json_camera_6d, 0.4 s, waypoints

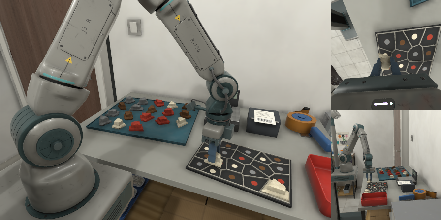R 149 139 601, 2 91 42, 52 -37 77, 25. Base. Camera 455, -1 -90 -43
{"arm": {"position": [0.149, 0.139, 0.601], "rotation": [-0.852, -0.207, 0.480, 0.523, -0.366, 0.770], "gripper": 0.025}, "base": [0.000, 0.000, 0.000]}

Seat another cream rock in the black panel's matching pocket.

{"arm": {"position": [0.146, 0.151, 0.606], "rotation": [-0.852, -0.213, 0.478, 0.524, -0.370, 0.767], "gripper": 0.000}, "base": [0.000, 0.000, 0.000]}
